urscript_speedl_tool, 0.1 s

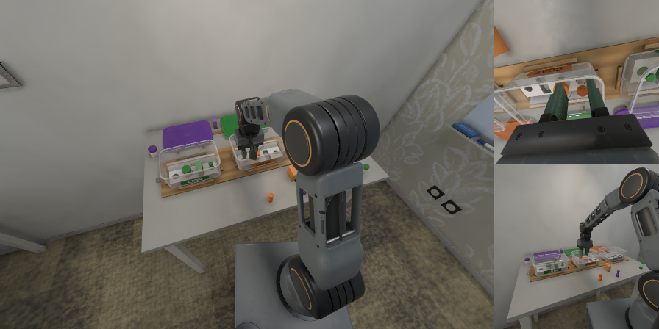R 6 527 471, 0 100 0, -95 0 -30, 34. Base. Head -2 52. Camera 642, 0 79 61, 100 0 0

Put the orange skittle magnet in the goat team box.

speedl(in_tool([0.218, -0.039, 0.045, 0.00, 0.00, 0.00]), a=5)
rq_move(163)
set_base([0.000, 0.000, 0.00])
set_head([0.00, 0.00])
